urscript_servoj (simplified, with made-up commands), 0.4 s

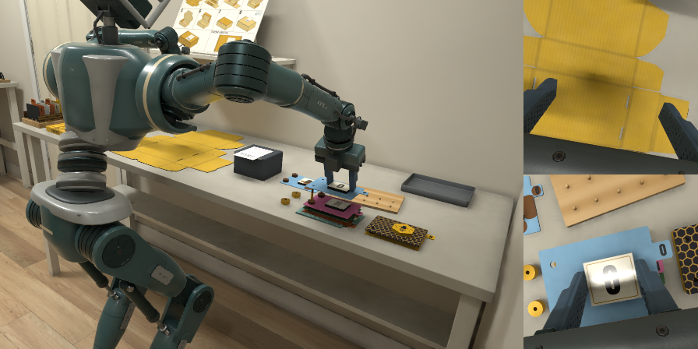R joints 55 121 -73 116 105 -46 -10, 301 -538 890, 41 3 -91, 5 -100 -2, 51. L joints 109 45 -87 128 -92 92 -96, 400 139 1005, 38 1 -93, 3 -100 0, 110. Torso joints 317. Base. Camera -566 -916 1251, 76 55 -35, 60 -80 5
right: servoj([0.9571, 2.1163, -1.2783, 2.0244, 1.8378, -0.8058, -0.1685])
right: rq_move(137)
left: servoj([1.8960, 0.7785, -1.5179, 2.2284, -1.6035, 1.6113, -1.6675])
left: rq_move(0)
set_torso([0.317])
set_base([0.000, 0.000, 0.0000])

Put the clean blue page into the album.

right: servoj([0.9510, 2.1088, -1.2974, 2.0255, 1.8229, -0.7808, -0.1626])
right: rq_move(156)
